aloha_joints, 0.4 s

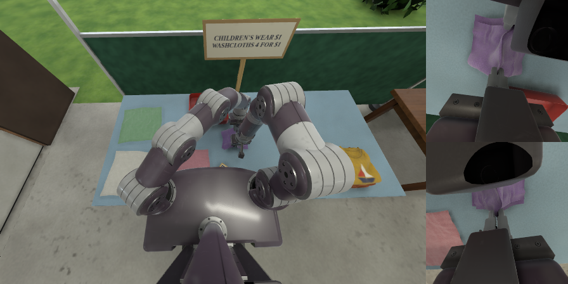R joints -9 1 78 92 17 -2 -12, 338 -150 87, 18 2 -98, 6 -100 0, 8. L joints -41 65 15 56 4 47 -138, 440 -154 87, -6 -1 -100, -6 100 0, 3. Torso joints 752. Base. Camera 1 -3 847, 42 -1 -91, -3 -100 0
[-0.714, 1.126, 0.267, 0.971, 0.062, 0.822, -2.409, 0.03, -0.151, 0.022, 1.366, 1.608, 0.299, -0.042, -0.213, 0.09, 0.752, 0.000, 0.000, 0.000]

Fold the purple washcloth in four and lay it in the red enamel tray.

[-0.674, 0.982, 0.289, 1.075, 0.082, 0.831, -2.300, 0.00, -0.137, 0.023, 1.114, 1.814, 0.212, 0.005, -0.311, 0.07, 0.752, 0.000, 0.000, 0.000]
